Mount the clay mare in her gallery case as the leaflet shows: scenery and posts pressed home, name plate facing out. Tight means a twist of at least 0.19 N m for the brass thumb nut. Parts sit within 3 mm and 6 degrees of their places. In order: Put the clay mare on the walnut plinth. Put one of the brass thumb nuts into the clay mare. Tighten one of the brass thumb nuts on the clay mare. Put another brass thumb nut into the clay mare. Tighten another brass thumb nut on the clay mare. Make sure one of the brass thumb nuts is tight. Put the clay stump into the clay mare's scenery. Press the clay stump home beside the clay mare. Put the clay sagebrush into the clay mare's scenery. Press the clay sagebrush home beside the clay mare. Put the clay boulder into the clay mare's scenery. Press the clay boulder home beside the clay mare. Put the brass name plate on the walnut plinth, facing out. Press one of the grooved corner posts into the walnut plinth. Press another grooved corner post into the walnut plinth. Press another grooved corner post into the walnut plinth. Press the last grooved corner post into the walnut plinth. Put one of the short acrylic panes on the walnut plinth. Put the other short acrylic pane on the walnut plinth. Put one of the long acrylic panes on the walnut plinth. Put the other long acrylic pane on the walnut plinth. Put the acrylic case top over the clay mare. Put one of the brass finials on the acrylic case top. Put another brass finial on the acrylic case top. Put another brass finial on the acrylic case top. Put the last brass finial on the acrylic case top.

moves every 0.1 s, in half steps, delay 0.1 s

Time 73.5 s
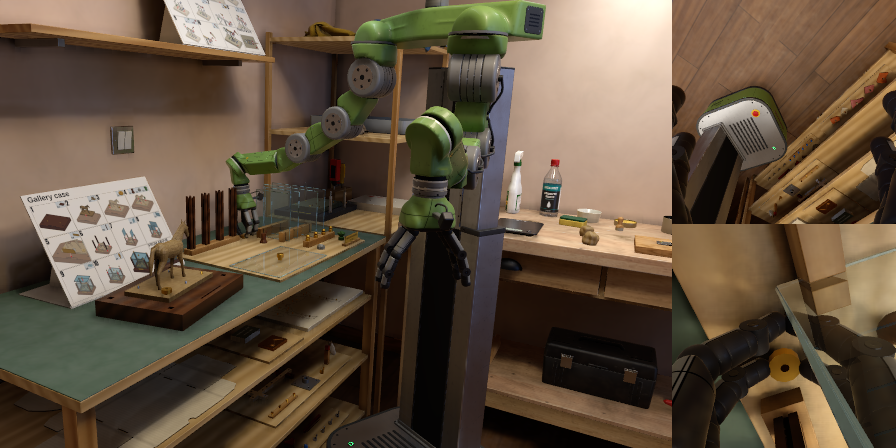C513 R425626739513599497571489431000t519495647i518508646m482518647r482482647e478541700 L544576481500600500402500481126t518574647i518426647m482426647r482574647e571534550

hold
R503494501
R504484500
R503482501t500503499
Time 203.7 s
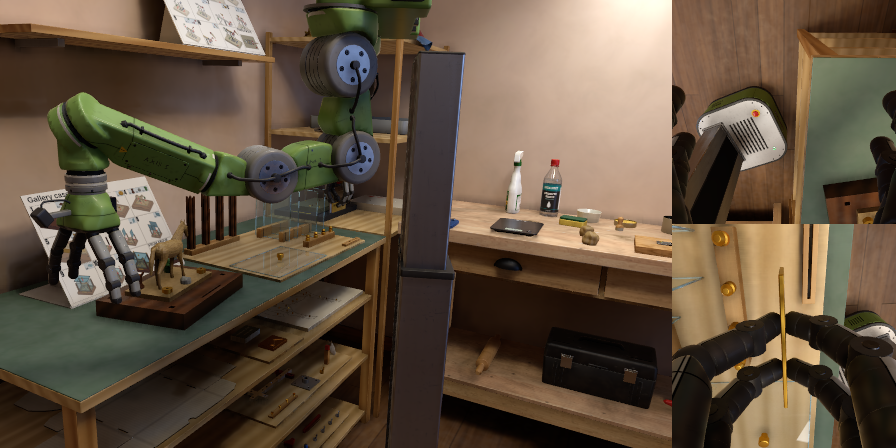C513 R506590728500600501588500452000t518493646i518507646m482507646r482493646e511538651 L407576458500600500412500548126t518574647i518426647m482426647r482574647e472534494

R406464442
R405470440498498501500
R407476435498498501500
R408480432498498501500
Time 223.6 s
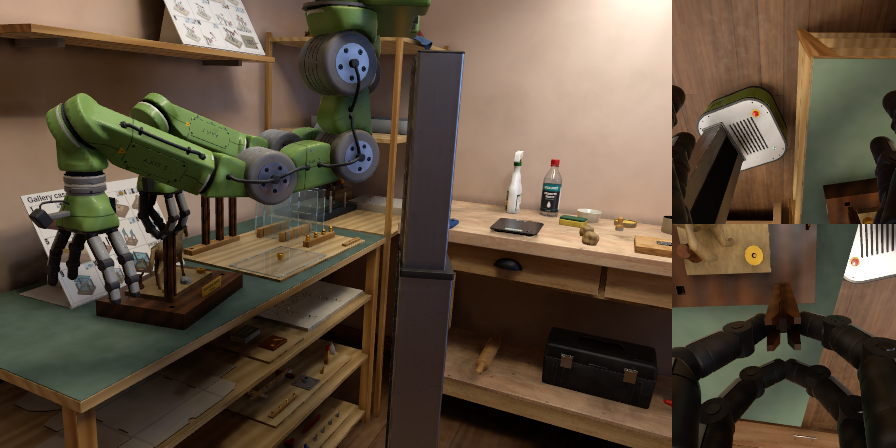C513 R410576542502600509596500473013t518486646i518514646m482505645r482496645e470532580 L407576457501600500412500548126t518574647i518426647m482426647r482574647e472535494

R502510504499502498500
R501510502e497500499
R501508502e500498500
R504510503e500502500
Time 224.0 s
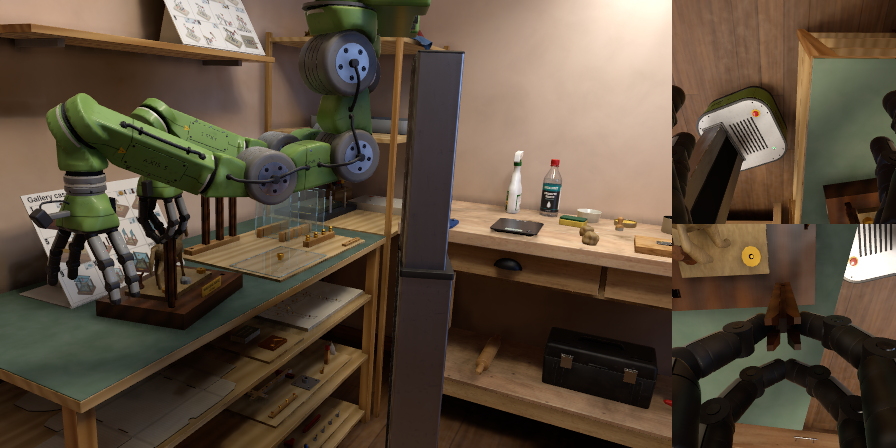C513 R410578542504600509596499472013t518486646i518514646m482505645r482496645e470533580 L407576457501600500412500548126t518574647i518426647m482426647r482574647e472534494

R504512503e500508500
R504510503e500506500
R503508501
R503508501
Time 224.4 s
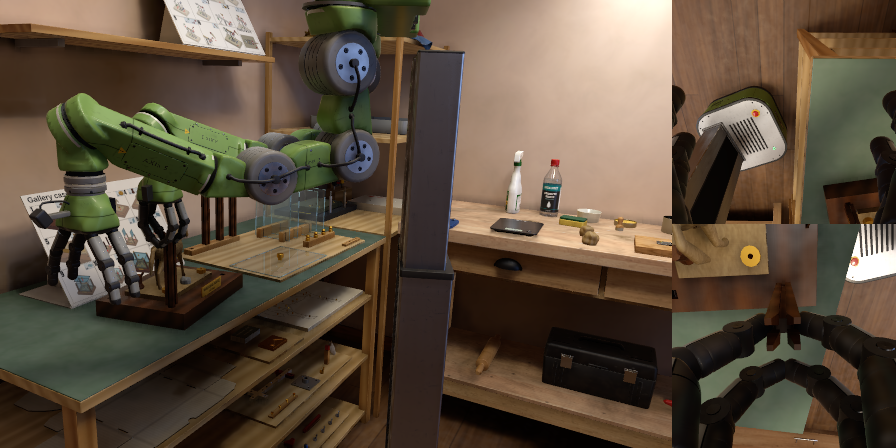C513 R410581542503600509596499472013t518486646i518514646m482505645r482496645e470534580 L407576457500600500412500548126t518574647i518426647m482426647r482574647e472535494

R504510503
R504510503
R504514503
R504518503
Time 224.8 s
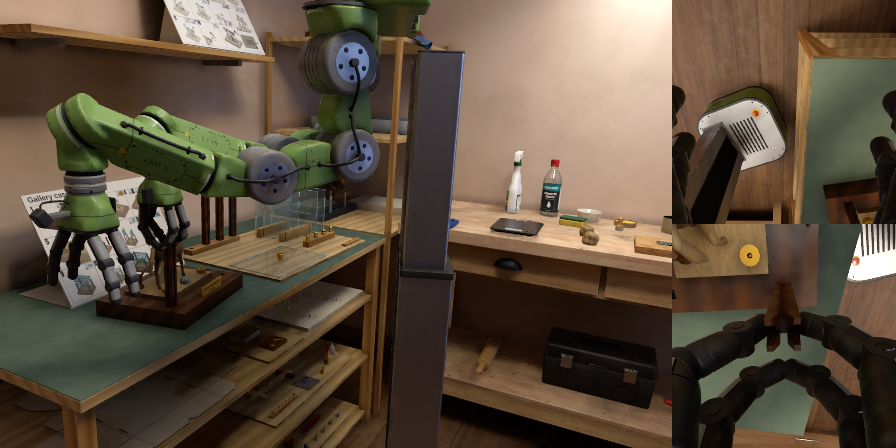C513 R410582542503600509596500472013t518486646i518514646m482505645r482496645e470535580 L407576457501600500412500548126t518574647i518426647m482426647r482574647e472534494

R504522504
R504524504
R499500503500500500500
R502500504
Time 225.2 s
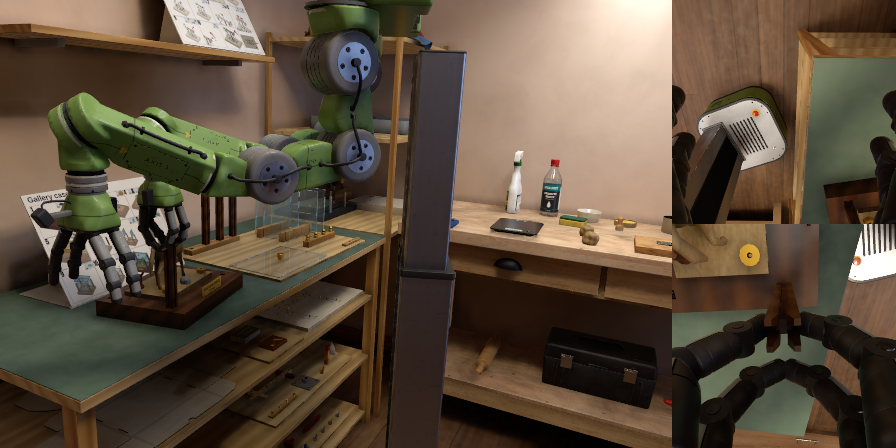C513 R410583542503600509596500471012t518486645i518514646m482505645r482496645e470535580 L408576457500600500412500548126t518574647i518426647m482426647r482574647e472535494

hold
hold
R501502502
hold
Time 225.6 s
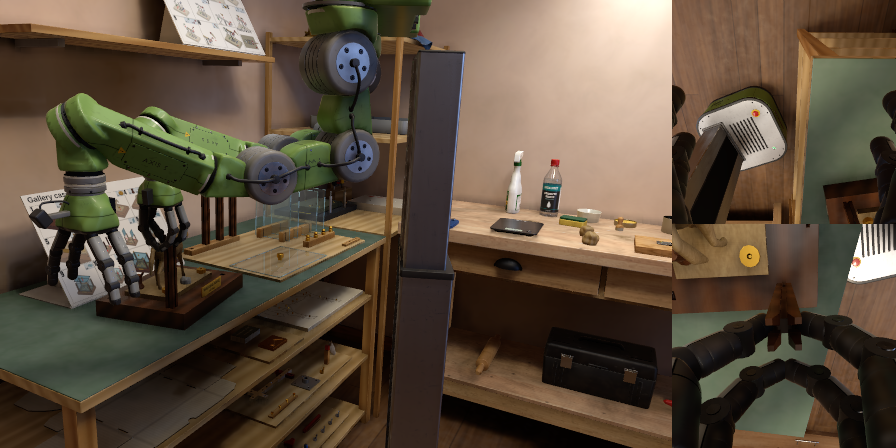C513 R410582542503600509596500471012t518486646i518515646m482505645r482496645e470535580 L407576457501600500412500548126t518574647i518426647m482426647r482574647e472535494

R501498502
hold
R501500502
hold
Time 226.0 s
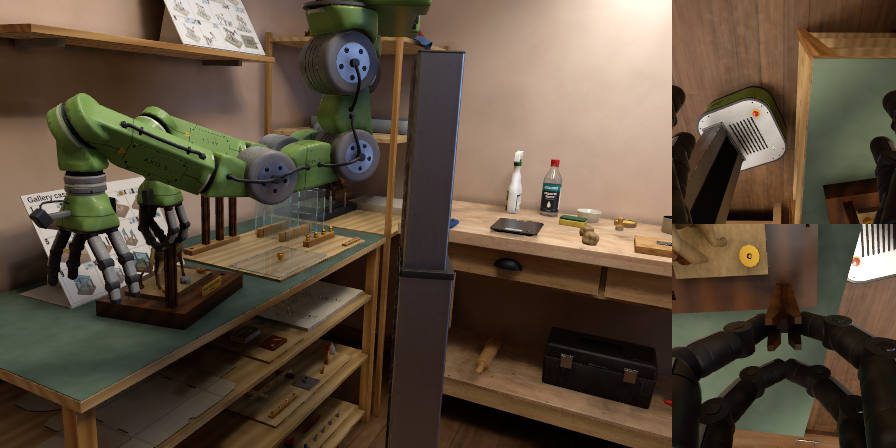C513 R410582542503600509596500471013t518486646i518515646m482505645r482496645e470535580 L407576457501600500412500548126t518574647i518426647m482426647r482574647e472535494

Rt500525487i500463478m500468478r500533477
Rt500512495i500481492m500483491r500517491
Rt501500500i500500501m500501500r500499500
Rt500499500i500501500m500502500r500498500
Rt500498500i500501500m500503500r500497500
Ri500501499m500503499r500497499
Rt500497500i500502500m500503500r500497500
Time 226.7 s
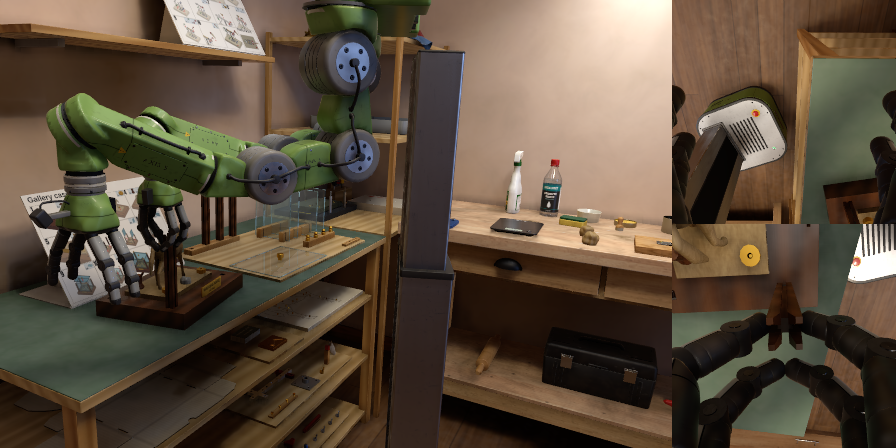C513 R410582542503600509596500471018t518484646i518518647m482508645r482492646e470535580 L407576457501600500412500548126t518574647i518426647m482426647r482574647e472535494

Rt500493500i500506500m500512501r500488501
Rt500494500i500506499m500512501r500487501
Rt500498500i500503500m500510501
Ri500499500
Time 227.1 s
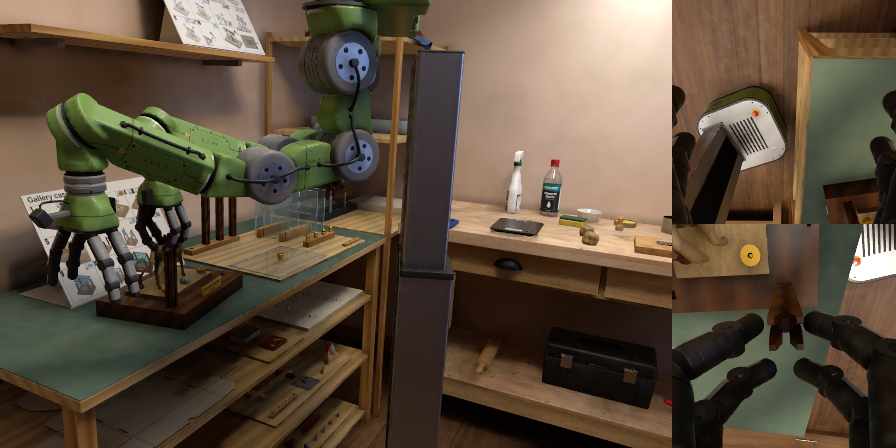C513 R410582542503600509596500471028t518478646i518522647m482517646r482484646e470535580 L407576457501600500412500548126t518574647i518426647m482426647r482574647e472535494

R504488503
R504470503499500498500t500499500i500500501m500502500r500498500
R502460508t500498501i500501500
R497458517
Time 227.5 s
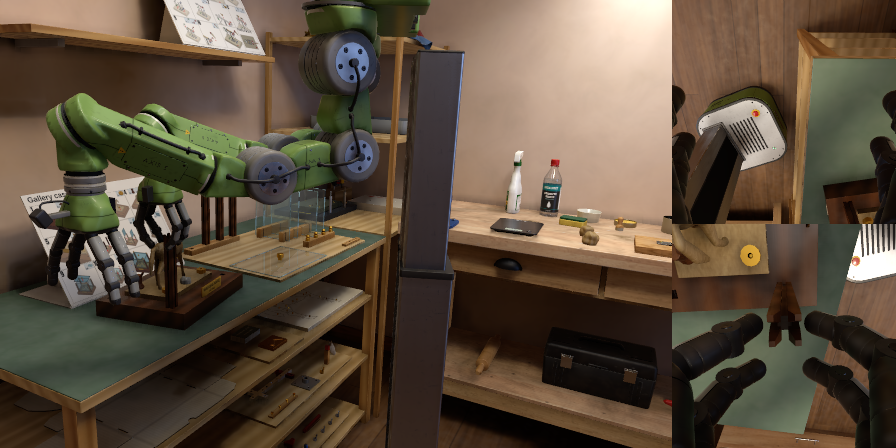C513 R410580542503600509596499471027t518479646i518522647m482521646r482478646e470534580 L407576457501600500412500548126t518574647i518426647m482426647r482574647e472535494

R491458540
R482454567
R475456589500502500500
R472458601500504500500
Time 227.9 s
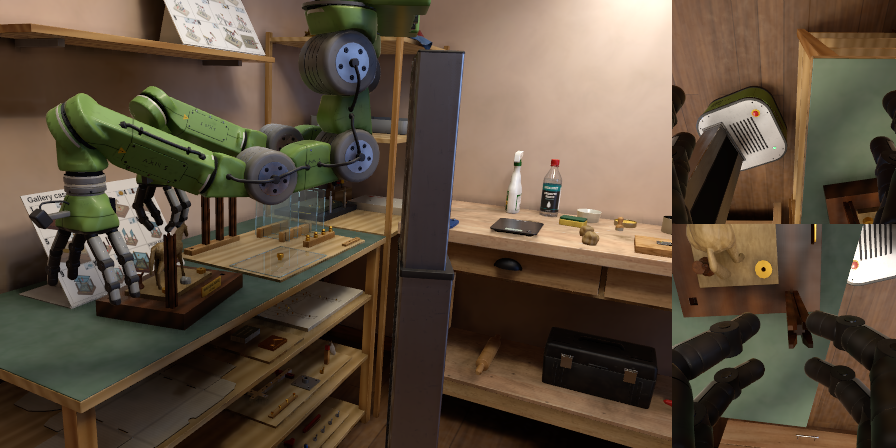C513 R407571550503600508596499471030t518477647i518523647m482523646r482477646e469528584 L407576457501600500412500548126t518574647i518426647m482426647r482574647e472535494

R474460609500504500500
R477464610501504502500
R479470611501506502500
R481474614501506502500
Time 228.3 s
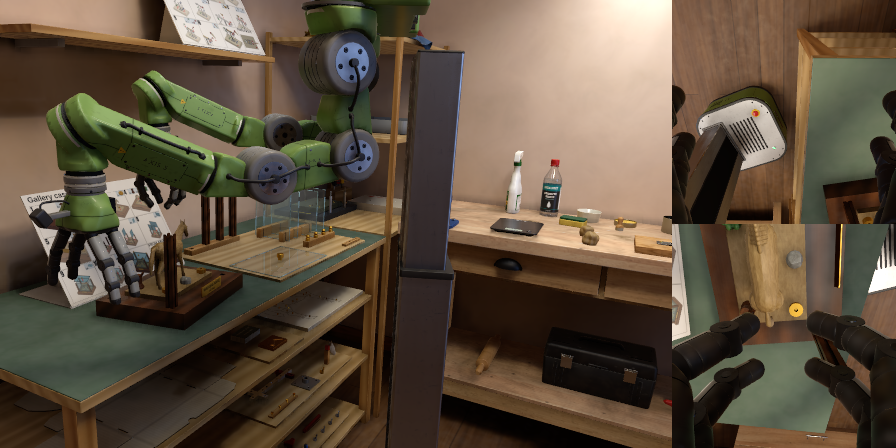C513 R401563571503600507595500469030t518477647i518523647m482523646r482477646e469522593 L407576457501600500412500548126t518574647i518426647m482426647r482574647e472535494

R484478615501506502500
R486484616501506502500
R492490618503506501500
R494494617503506501500
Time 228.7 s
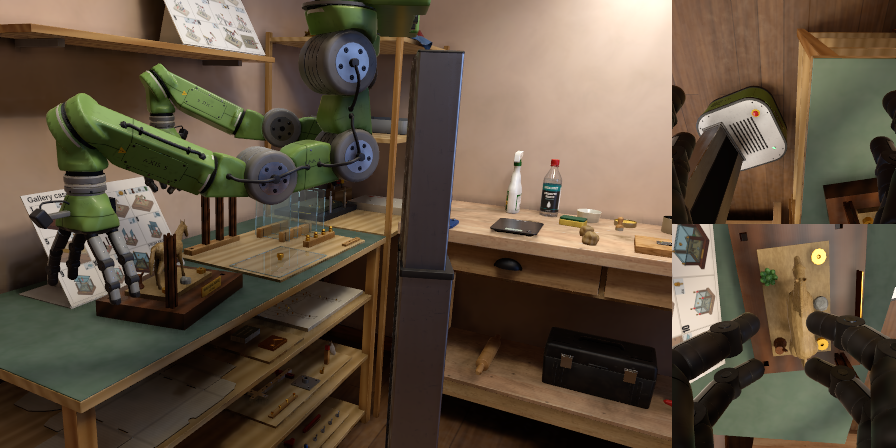C513 R396558598502600507593501464030t518477647i518523647m482523646r482477646e468519605 L407576457501600500412500548126t518574647i518426647m482426647r482574647e472535494

R496498618503506501500
R498502617501506502500
R500506616501506502500
R501510618503506501500
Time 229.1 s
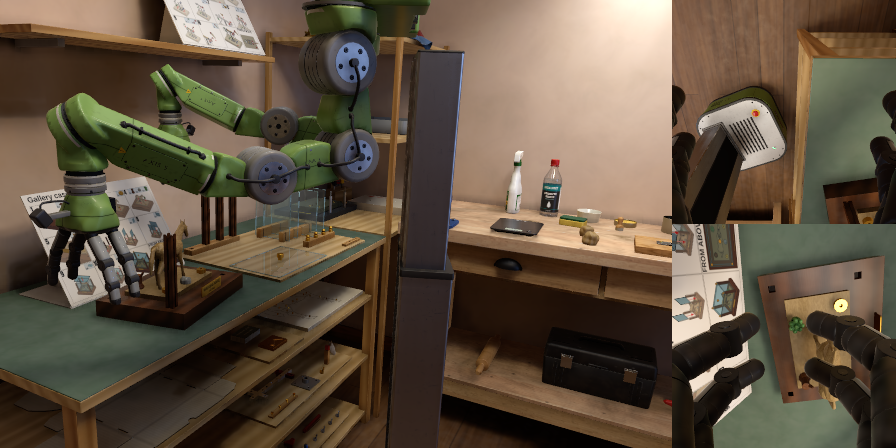C513 R395558619502600507592501461030t518477647i518523647m482523646r482477646e467519612 L407576457500600500412500548126t518574647i518426647m482426647r482574647e472535494

R503514617502506499500
R503518614502506499500
R503520614502506499500
R503522614502506499500
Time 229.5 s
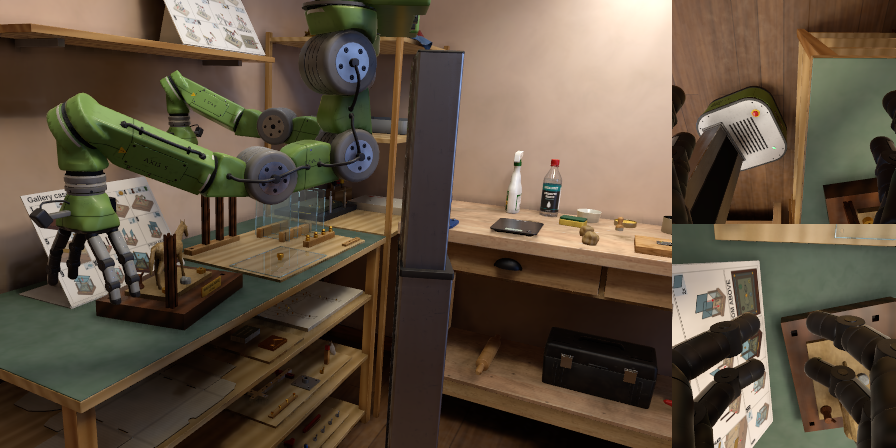C513 R394562646503600508590501456030t518477647i518523647m482523646r482477646e464520624 L407576457500600500412500548126t518574647i518426647m482426647r482574647e472535494

R503524614
R505526614501504502500
R504530612501504502500
R504532607
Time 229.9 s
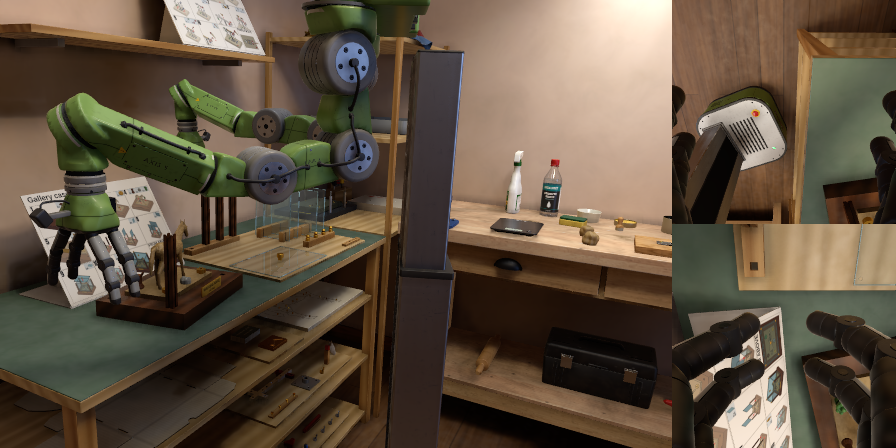C513 R394567667504600507589499454030t518477647i518523647m482523646r482477646e461521633 L407576457500600500412500548126t518574647i518426647m482426647r482574647e472535494

R503530595503502501500
R503524577
R502518553
R503510532
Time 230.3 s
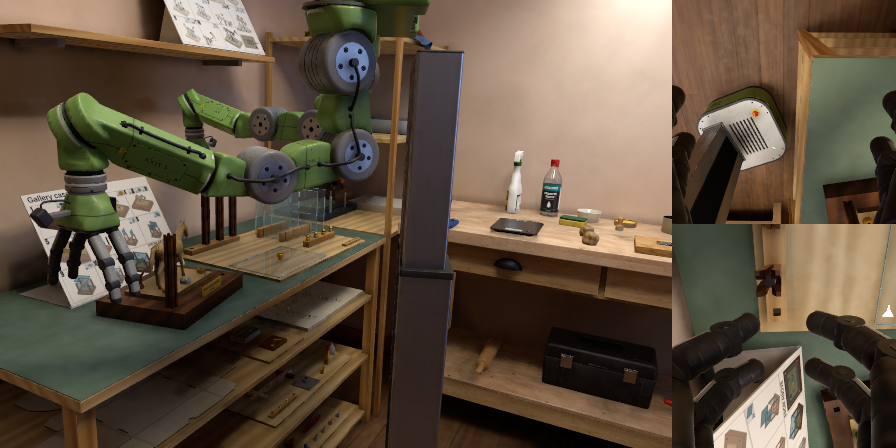C513 R394574689505600507588499452030t518477647i518523647m482523646r482477646e456520645 L407576457500600500412500548126t518574647i518426647m482426647r482574647e472535494

R501504515
R503500505
R502500499
hold
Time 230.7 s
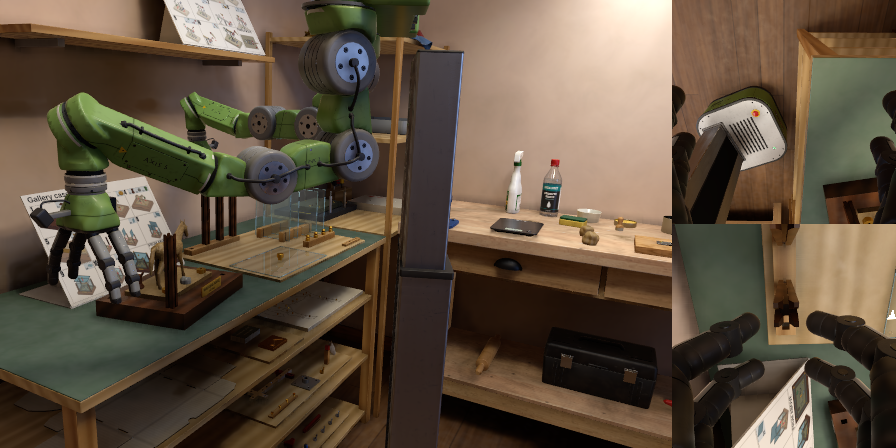C513 R394575693504600508588500452030t518477647i518523647m482523646r482477646e456520646 L407576457500600500412500548126t518574647i518426647m482426647r482574647e472535494

hold
R503506496
R504518496
R504534496
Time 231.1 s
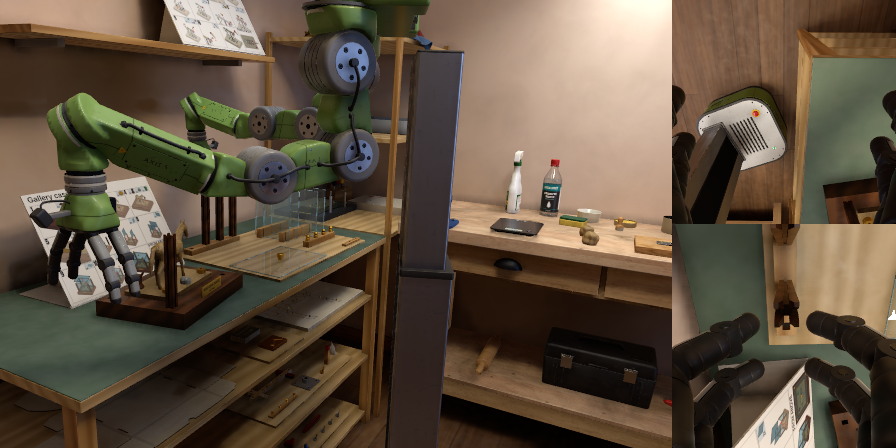C513 R394575693504600508588500452030t518477647i518523647m482523646r482477646e456520646 L407576457501600500412500548126t518574647i518426647m482426647r482574647e472535494

R503542496
R502538499501502502500
R502528499
R502518499
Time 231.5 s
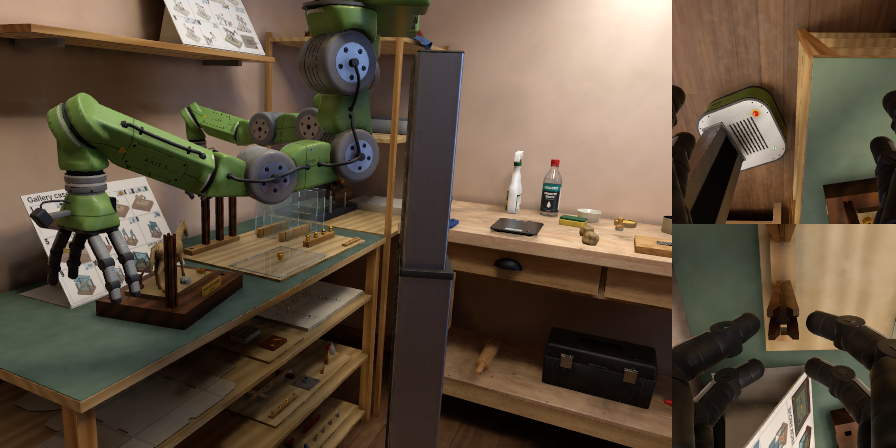C513 R394583692504600508588500452030t518477647i518523647m482523646r482477646e457524645 L407576457501600500412500548126t518574647i518426647m482426647r482574647e472535494

hold
hold
Rt500501500i500499500
Rt500506500i500495500m500496501r500504501
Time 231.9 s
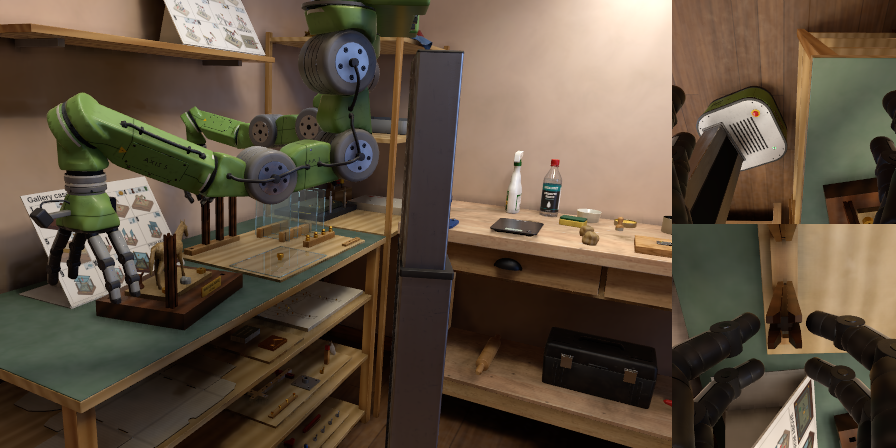C513 R394586692504600508587501451030t518477647i518523647m482523646r482477646e457525645 L407576457501600500412500548126t518574647i518426647m482426647r482574647e472535494

hold
Rt500506500i500495500m500496500r500505500
Rt500506500i500495500m500494500r500506500
Rt500506500i500495500m500494500r500506500
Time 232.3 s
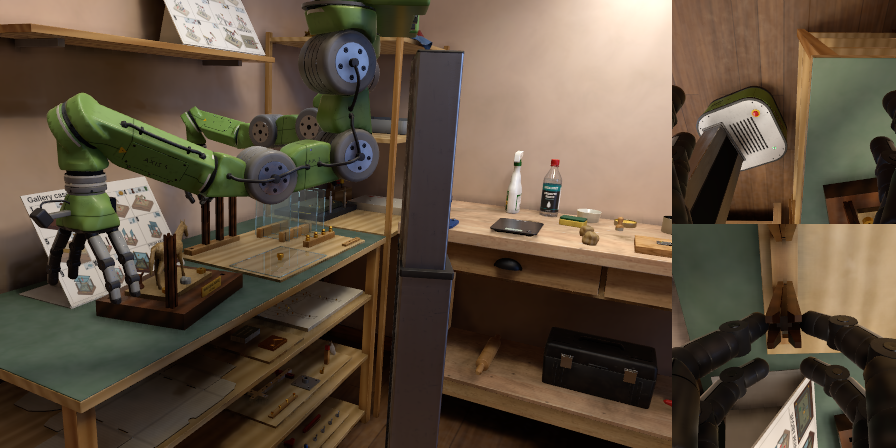C513 R394586692504600508587501451019t518483647i518518647m482519647r482481647e457525645 L407576457501600500412500548126t518574647i518426647m482426647r482574647e472535494

Rt500501500i500499500r500506500
Rt500500499m500494499r500506499
Rm500494500r500506500
Rm500494500r500505500
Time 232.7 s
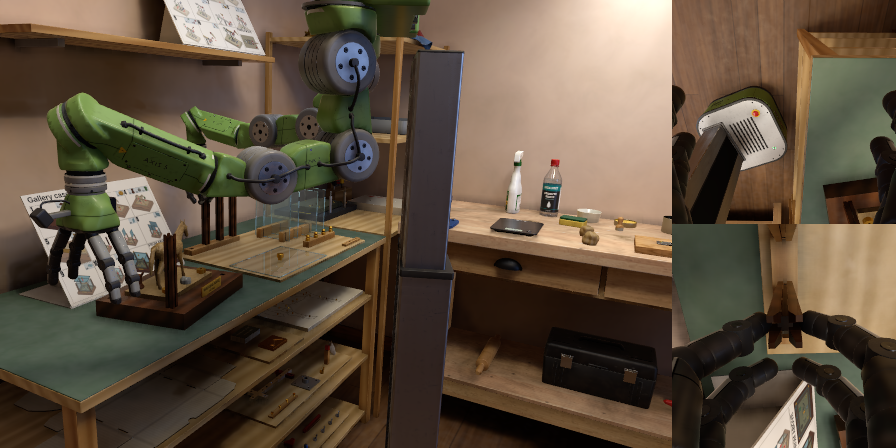C513 R394586692504600508587501451018t518484647i518518647m482511647r482489647e457525645 L407576457501600500412500548126t518574647i518426647m482426647r482574647e472535494

Rm500495500r500505500
Rm500494500r500506500
Rt500508497i500488496m500491495r500510495
Rt500516493i500477490m500480489r500520489
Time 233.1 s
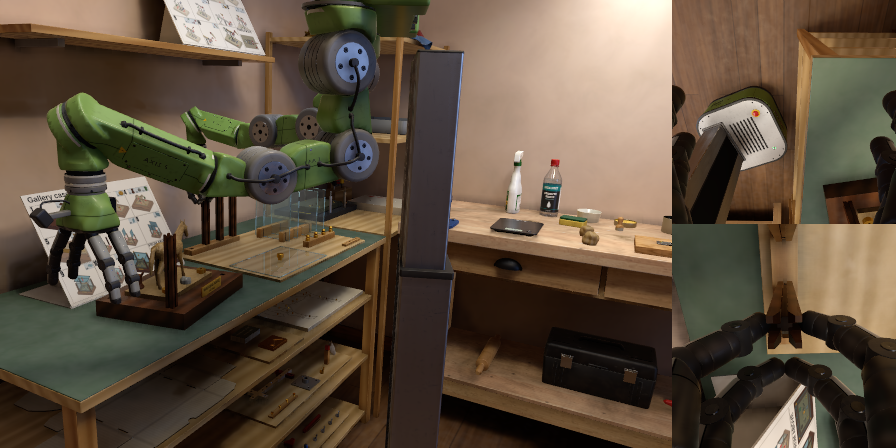C513 R394586692504600508587501451017t518485647i518517647m482507647r482494647e457525645 L407576457501600500412500548126t518574647i518426647m482426647r482574647e472535494

Rt500514494i500480491m500483490r500517490
Ri500480492m500483491
Rt500514495i500480492m500482491r500517491
Rt500515494i500479491m500482490r500518490
Ri500478491m500481490
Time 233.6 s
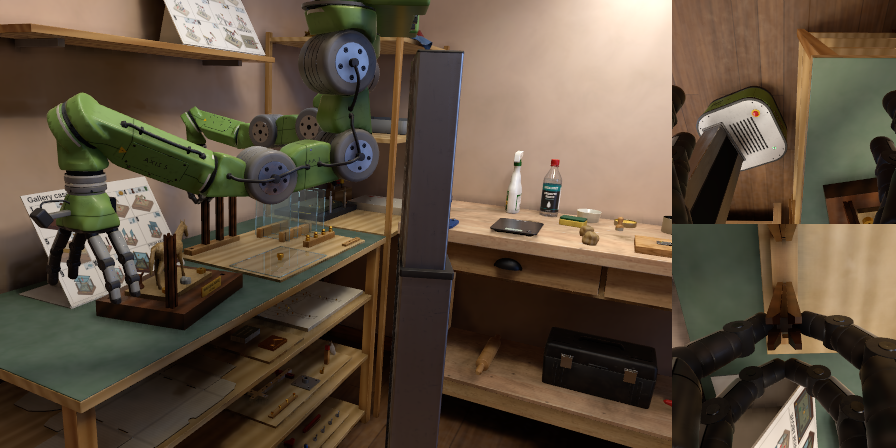C513 R394586692504600508587501451014t518486646i518516646m482506646r482495646e457525645 L407576457501600500412500548126t518574647i518426647m482426647r482574647e472535494

Rt500516493i500477490m500480489r500519489
Rr500520489
Rt500517492i500476489m500479488r500521488
R504498498i500475488m500478487
Rt500518492i500474488r500522487
R504496498i500473487m500477486
Rt500518491m500476486r500523486
R504498498t500519491i500472486r500524485
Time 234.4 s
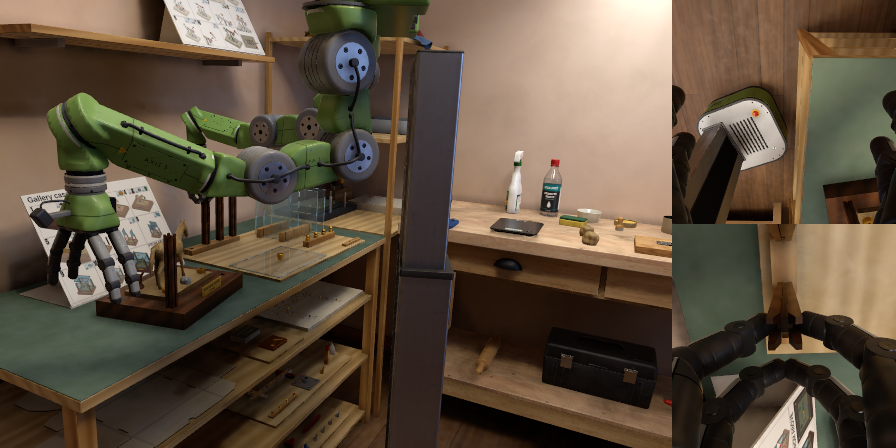C513 R394586692504600508587501451014t518486646i518516646m482505645r482495646e457525645 L407576457501600500412500548126t518574647i518426647m482426647r482574647e472535494

R504496498t500520490i500471485m500475484r500525484
R504480498i500470485m500474484r500526484
R503466496i500469484
R500466487t500521490m500473483r500527483
R499474471t500521489i500468483m500472482r500527482
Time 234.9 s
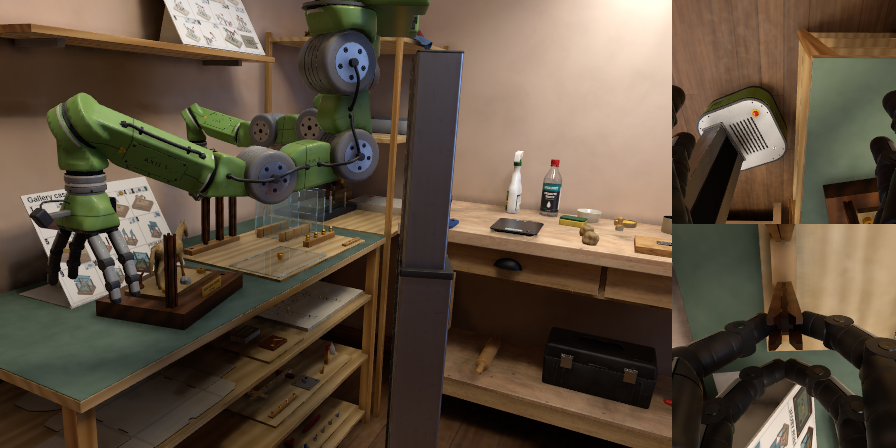C513 R394582692503600508587501451013t518487646i518516646m482505645r482495645e457524645 L407576457501600500412500548126t518574647i518426647m482426647r482574647e472535494

R496478442t500522489r500528482
R494478416499496498500i500467482m500471481r500529481
R491478397499484498500t500525487i500464479m500468478r500532478
R488478390500472500500t500526485i500461476m500466475r500534475
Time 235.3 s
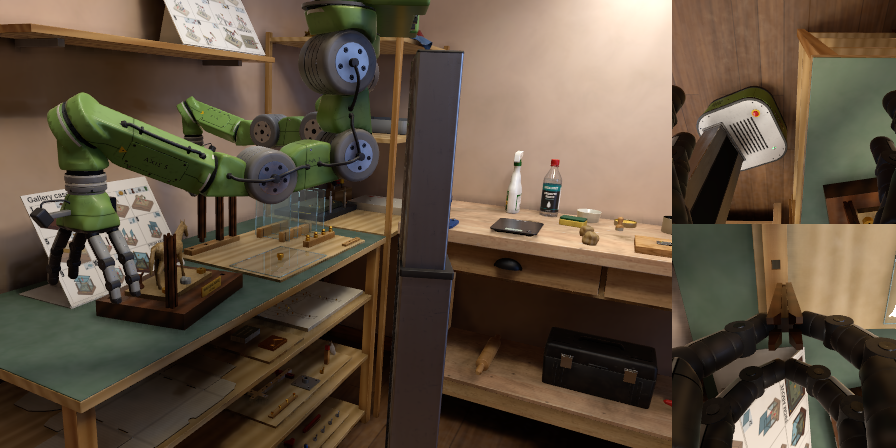C513 R393578681504600508588501452013t518487646i518516646m482505645r482495645e459525639 L407576457501600500412500548126t518574647i518426647m482426647r482574647e472535494

R486480386500462500500m500466476r500534476
R487480388499456498500
R485482389499452498500
R482482388497448499500
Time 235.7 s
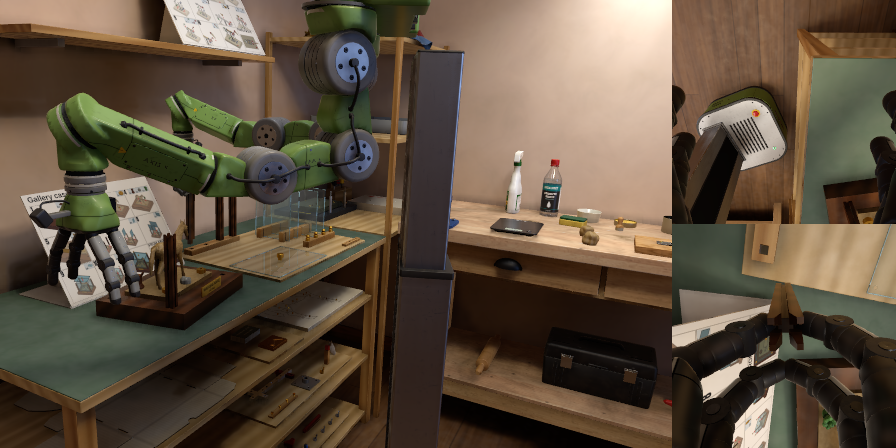C513 R390573658501600510597501476013t518487646i518516646m482505645r482496645e461527627 L407576457501600500412500548126t518574647i518426647m482426647r482574647e472535494

R480482389498444501500
R481484391498442501500
R481486391500440500500
R480484389499440498500
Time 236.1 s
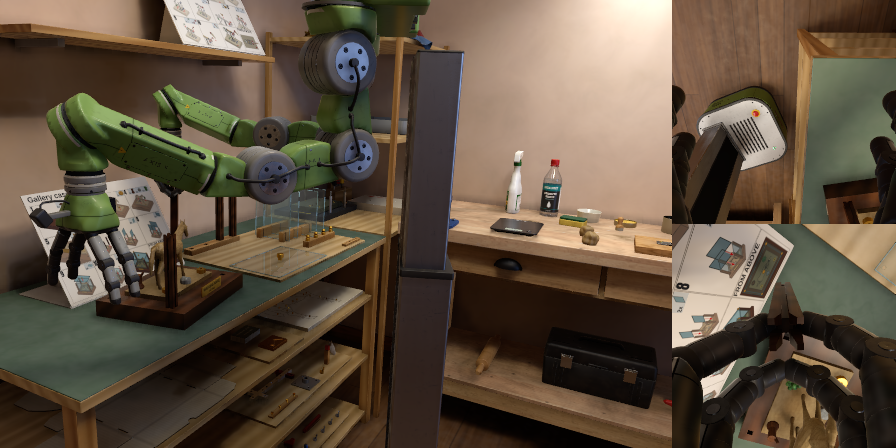C513 R386570632497600509598501520013t518487646i518516646m482505645r482496645e462525615 L407576457501600500412500548126t518574647i518426647m482426647r482574647e472535494

R480486389499440498500
R481488391498440501500
R483492390498440501500
R484492392498442501500
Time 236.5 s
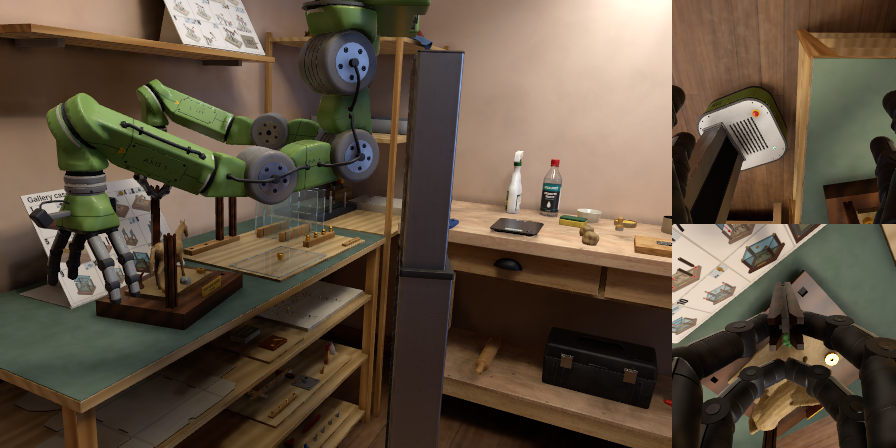C513 R382567611495600508583500556013t518487646i518516646m482505645r482496645e461523608 L407576457501600500412500548126t518574647i518426647m482426647r482574647e472535494

R485494389498444501500
R486498391498448501500
R488502390498452501500
R490506391500456500500
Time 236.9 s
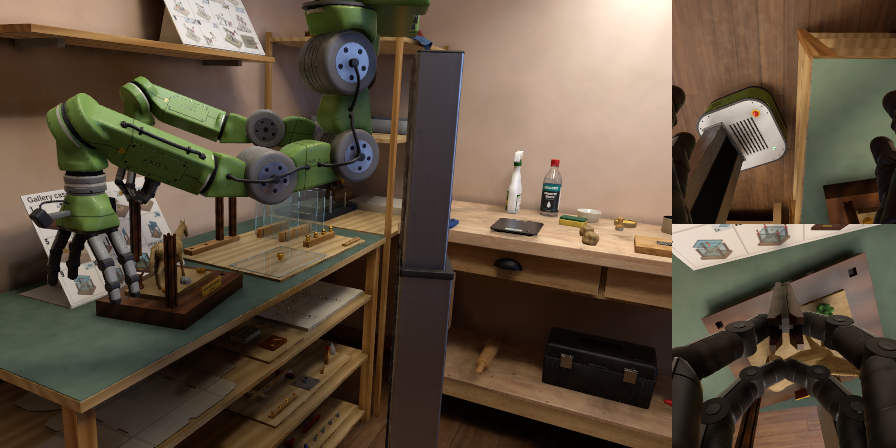C513 R379567588492600505554500584013t518487646i518516646m482505645r482496645e458520599 L407576457501600500412500548126t518574647i518426647m482426647r482574647e472535494

R491512393498462501500
R495518400498470501500e484490454
R498522420498484501500e488492462
R500524442
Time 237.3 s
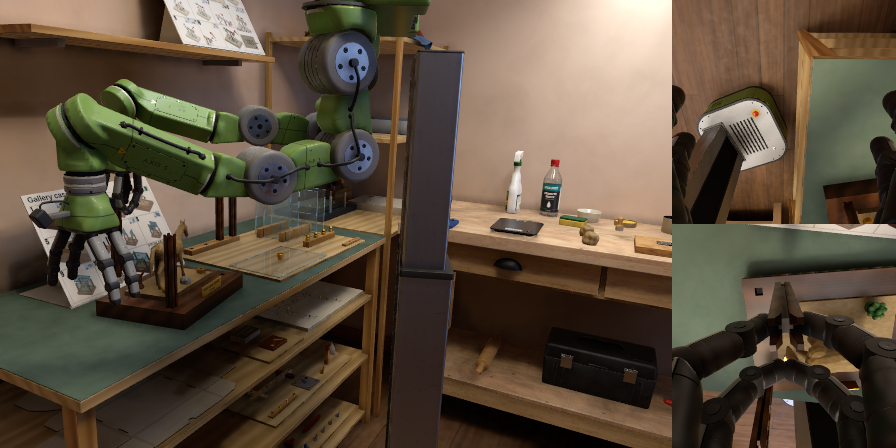C513 R377570562492600503527500596013t518487646i518516646m482505645r482496645e454517587 L407576457501600500412500548126t518574647i518426647m482426647r482574647e472535494

R500524469
R500518487
R504510498
R504502503499500503500
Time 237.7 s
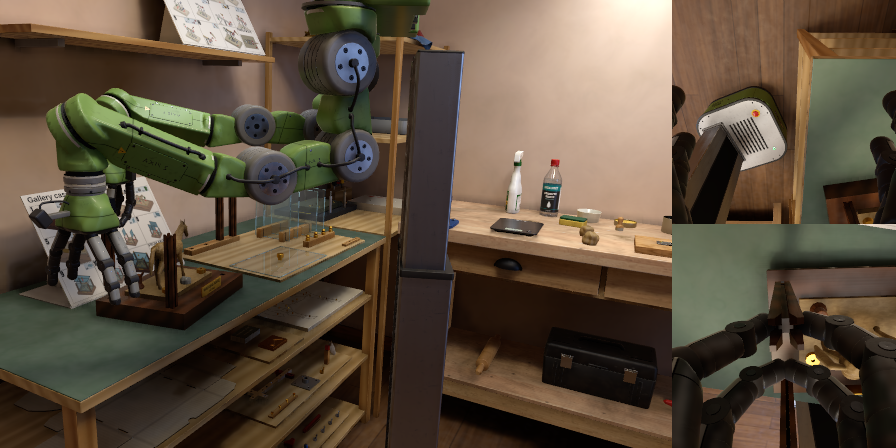C513 R376575556492600502527500596013t518487646i518516646m482505645r482496645e453518585 L407576457501600500412500548126t518574647i518426647m482426647r482574647e472535494

R504498503
hold
hold
hold
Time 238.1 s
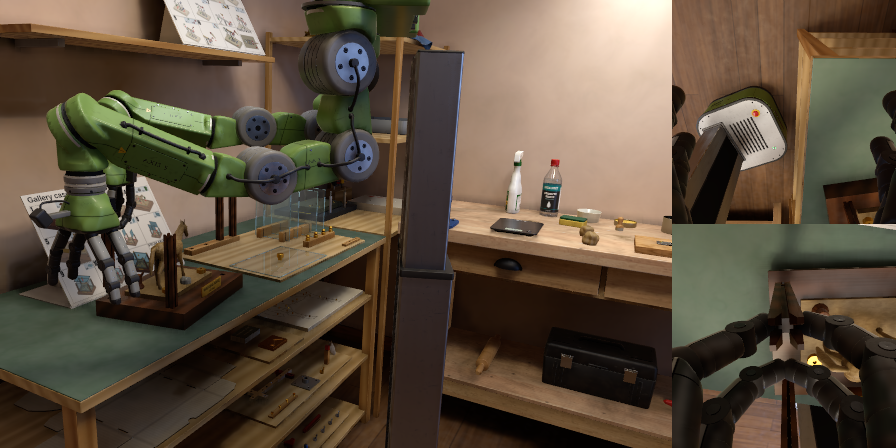C513 R376575556491600502527500596013t518487646i518516646m482505645r482496645e453519585 L407576457501600500412500548126t518574647i518426647m482426647r482574647e472535494

R502498504
R503498505
R503498505
hold
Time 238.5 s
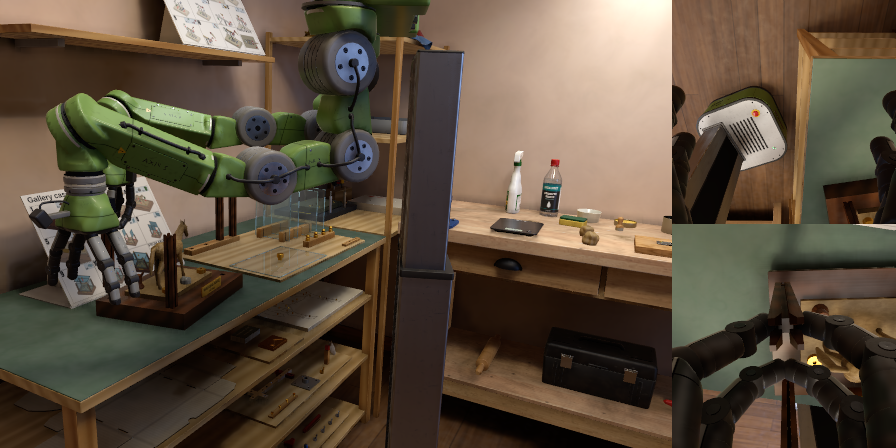C513 R376575556491600502527500596013t518487646i518516646m482505645r482496645e453519585 L407576457501600500412500548126t518574647i518426647m482426647r482574647e472535494

hold
hold
R503502501
R503506501502500499500
R503508501504500498500
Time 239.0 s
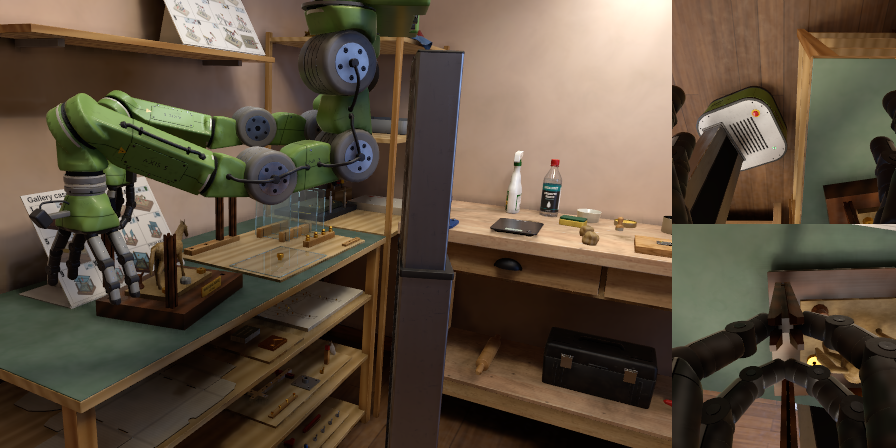C513 R376575556491600502527500596013t518487646i518516646m482505645r482496645e453519585 L407576457501600500412500548126t518574647i518426647m482426647r482574647e472535494

R503510501
R504510500503502501500
R504510500
R503510501500500500500
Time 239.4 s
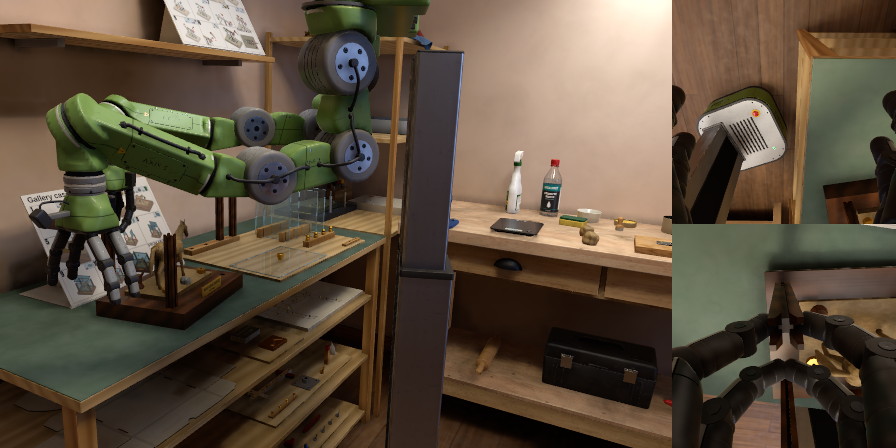C513 R376578556492600505528498596013t518487646i518516646m482505645r482496645e453520584 L407576457501600500412500548126t518574647i518426647m482426647r482574647e472535494

R504510503
R502510504
R502510504
R502510504
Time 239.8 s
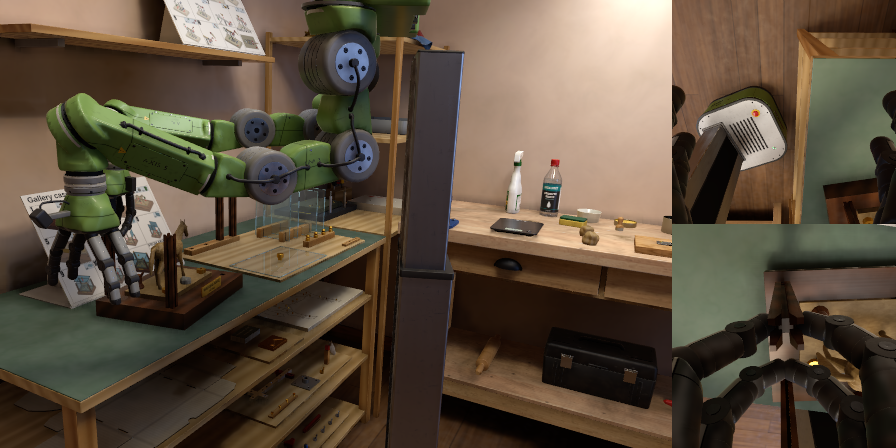C513 R376580556492600504527498596013t518487646i518516646m482505645r482496645e453520584 L407576457501600500412500548126t518574647i518426647m482426647r482574647e472535494

R503508501
R504510500
R503508501
R504512503
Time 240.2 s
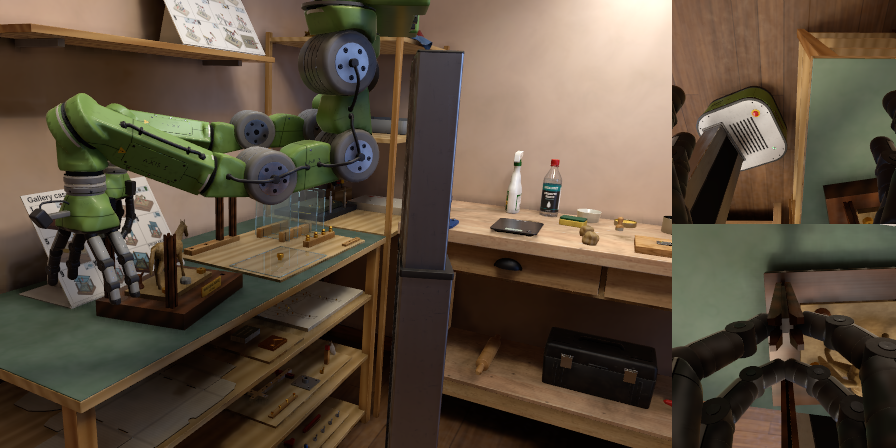C513 R376582556492600504527498596013t518487646i518516646m482505645r482496645e453521584 L407576457500600500412500548126t518574647i518426647m482426647r482574647e472535494

R504516504
R504520504t500525487
R504524504
R506526504
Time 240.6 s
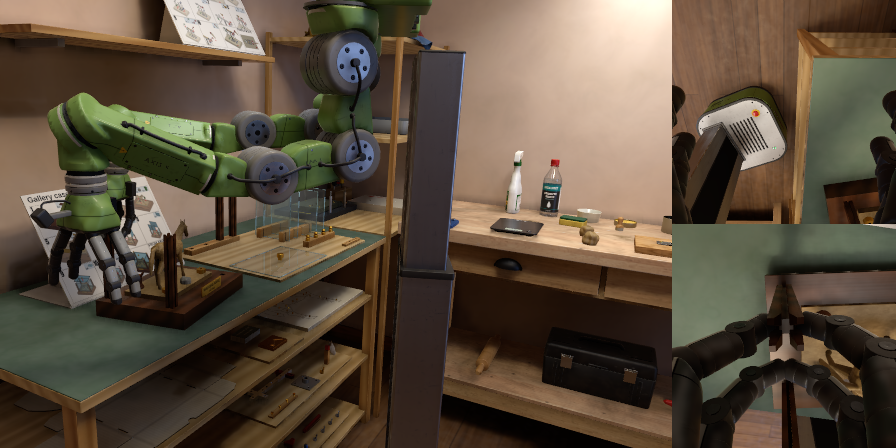C513 R376583556490599504527498596012t518488645i518516646m482505645r482496645e453522584 L408576457500600500412500548126t518574647i518426647m482426647r482574647e472535494

hold
hold
R498500501500500500500
hold
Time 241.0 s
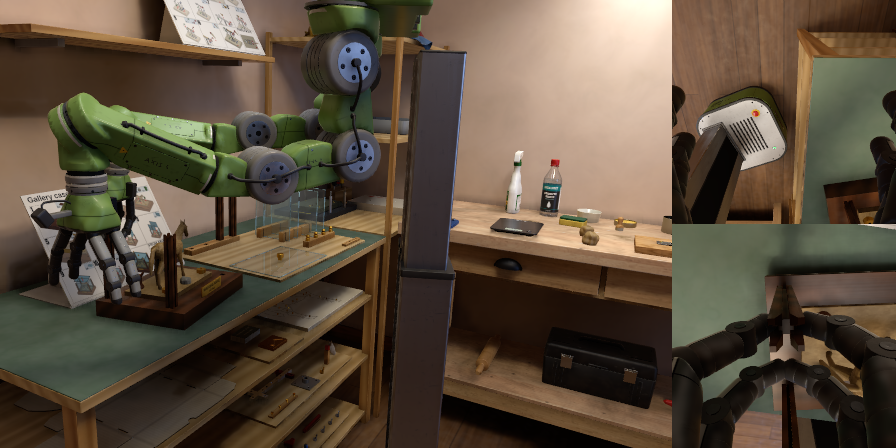C513 R376583556490599504528499596012t518488645i518516646m482505645r482496645e453522584 L408576457500600500412500548126t518574647i518426647m482426647r482574647e471535494

Rt500526486i500461477
hold
R503498501500500500500
hold
Rm500467476r500533476
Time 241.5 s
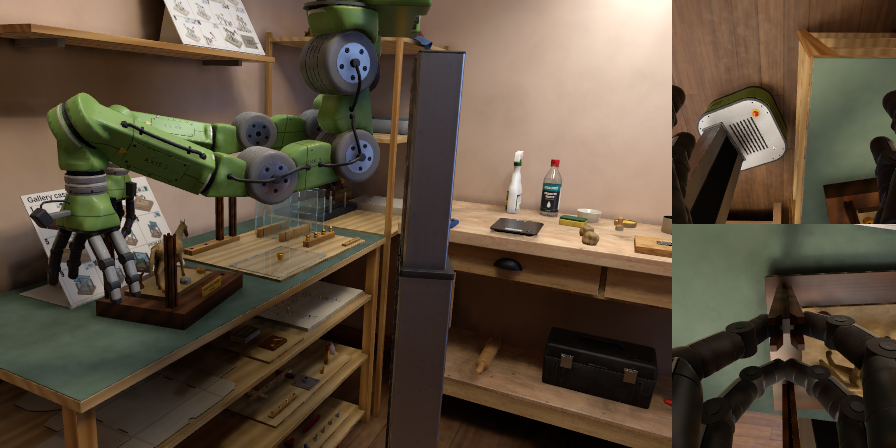C513 R376583556489599505528498596013t518488645i518516646m482505645r482496645e453522584 L407576457500600500412500548126t518574647i518426647m482426647r482574647e472535494

Rm500468476r500532476
Rt501525486
R503498501m500469476r500531476
Rm500470476r500530476
Rr500529477
Rm500471478
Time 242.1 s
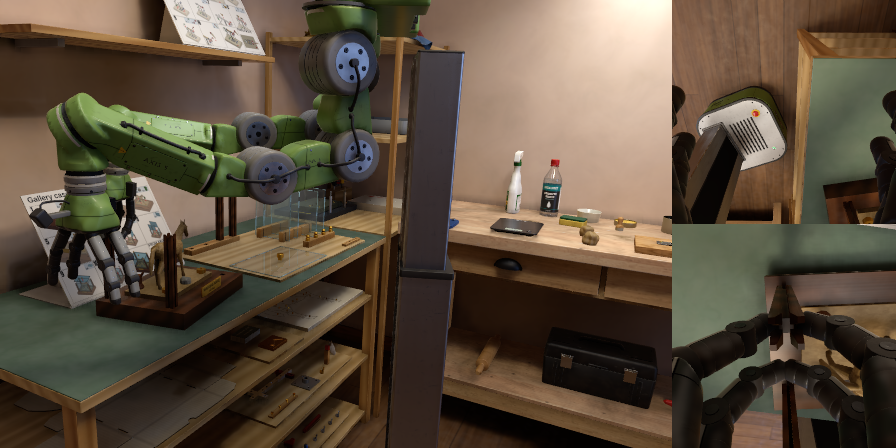C513 R376583556490599505528498596013t518488645i518516646m482505644r482496644e453522584 L407576457501600500412500548126t518574647i518426647m482426647r482574647e472535494

Rt500516493i500474489m500484489r500516489
Rt500503499i500495499m500502499r500498499
Rt500499500i500501500m500507501r500493501
Rt500499499m500508501r500492501
Rt500498499i500501499m500507501r500493501
Rt500498500i500501500
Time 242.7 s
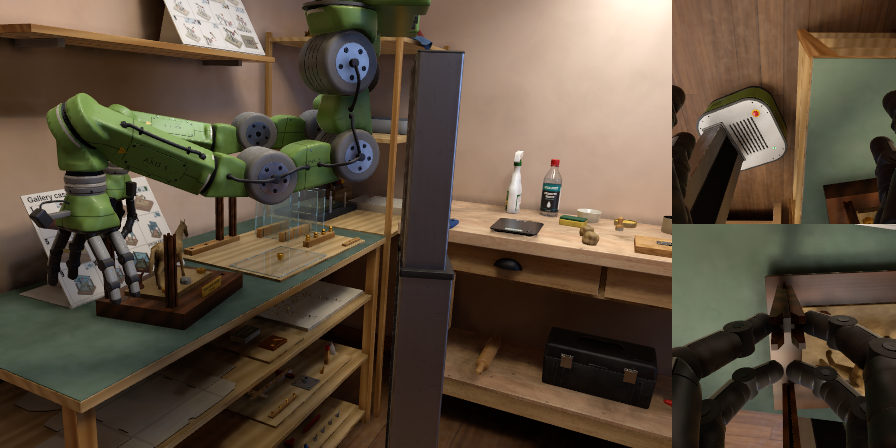C513 R376582555490599505528498596017t518486646i518519647m482510643r482490643e453522584 L407576457501600500412500548126t518574647i518426647m482426647r482574647e472535494

Rt500493501i500505500m500510502r500491502
Rt500494501i500506500m500509502r500490502
R504498503m500508502
Ri500501499r500495501
